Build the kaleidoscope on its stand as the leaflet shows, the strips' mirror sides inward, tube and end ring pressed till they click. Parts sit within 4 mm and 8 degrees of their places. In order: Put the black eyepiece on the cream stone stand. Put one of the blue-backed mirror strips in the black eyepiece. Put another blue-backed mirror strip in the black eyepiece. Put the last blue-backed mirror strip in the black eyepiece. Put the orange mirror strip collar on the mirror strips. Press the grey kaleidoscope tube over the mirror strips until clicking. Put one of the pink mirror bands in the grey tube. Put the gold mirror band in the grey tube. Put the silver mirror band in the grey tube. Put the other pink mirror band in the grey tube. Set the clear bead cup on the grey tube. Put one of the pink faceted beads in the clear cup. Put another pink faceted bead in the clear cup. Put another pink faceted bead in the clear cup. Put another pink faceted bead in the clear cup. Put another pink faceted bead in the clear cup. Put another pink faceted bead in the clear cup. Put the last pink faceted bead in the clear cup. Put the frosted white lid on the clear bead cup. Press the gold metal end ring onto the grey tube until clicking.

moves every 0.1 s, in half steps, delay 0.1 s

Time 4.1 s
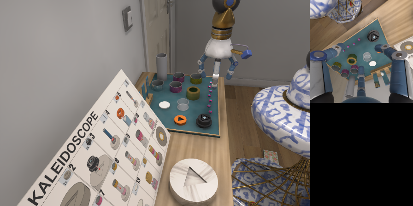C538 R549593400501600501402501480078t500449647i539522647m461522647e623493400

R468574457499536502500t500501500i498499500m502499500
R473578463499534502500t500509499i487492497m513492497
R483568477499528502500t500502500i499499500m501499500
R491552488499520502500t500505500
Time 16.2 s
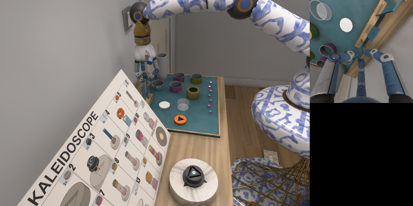C538 R488605432500600500403500524020t500482647i515509647m484509646e567534416

Rt500505500i496497500m504498500
hold
Rt500505500i495497500m504498500
Rt500505500i495497500m504497500
Rt500505500i495497500m504498500
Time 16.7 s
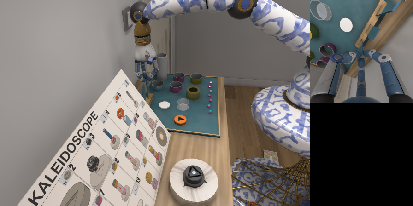C538 R488605432500600500403500524012t500486647i512507647m487508646e567534416

Rt500506500i495497500m504497500
Rt500500499i499499499m505497500
Rm505497500
Rt500502499i498498499m504497499
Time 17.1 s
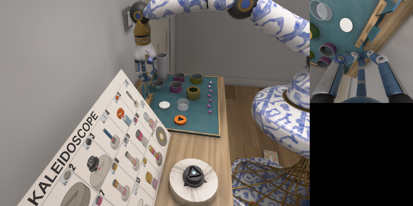C538 R488604432500600500403500524005t500490648i508506648m491506648e567534416

Rt500510497i491494496m505496496
Rt500515494i485491492m510493492
Rt500517491i482489488m515490488
Ri484488489
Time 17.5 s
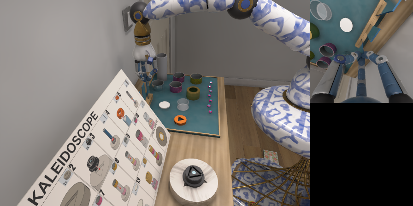C538 R488605432500600500403500524001t500491647i506505647m493505647e567534416

Rt500514492i485488489
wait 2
R500482500
R501466498
R507456492500496500500
